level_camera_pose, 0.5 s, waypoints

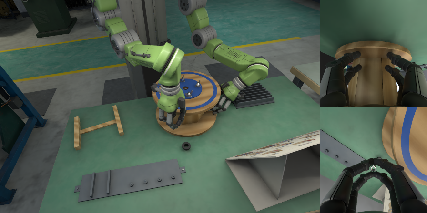R 4 499 441, 1 100 -1, 68 0 73, 0, tips 19 -4 145, 18 5 146, -18 6 145, -18 -7 146. L 191 616 640, -69 72 -2, 3 1 -100, 60, tips 18 38 147, 18 -38 147, -18 -38 147, -18 38 147. Base. Camera 660, -6 68 73, 100 9 0
R501625360501600499568500573000t500500500i500500500m500500500r500500500 L548654410431572498503501400060t500500500i500500500m500500500r500500500 B500500500

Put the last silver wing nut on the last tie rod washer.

R506612390500600500499500600000t500530477i500456463m500457464r500543464 L548655410431572499503502400059t500501500i500501500
